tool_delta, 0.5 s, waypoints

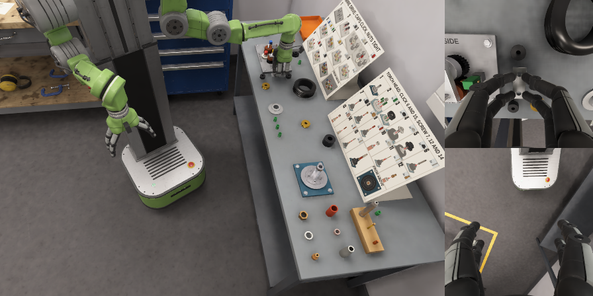R -293 796 552, 0 100 1, 83 0 55, 126, tips 18 -74 147, 18 74 147, -18 74 147, -18 -74 147. L 295 918 1048, 0 100 0, 12 0 -99, 8, tips 19 11 146, 18 -13 146, -18 -13 146, -18 14 146. Base. Camera 1761, 2 83 55, 100 -2 0

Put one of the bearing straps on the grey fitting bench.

R500500500i500500500m500500500 L500500523500501500492t500501500i500502499m500503499r500496498 B500500500
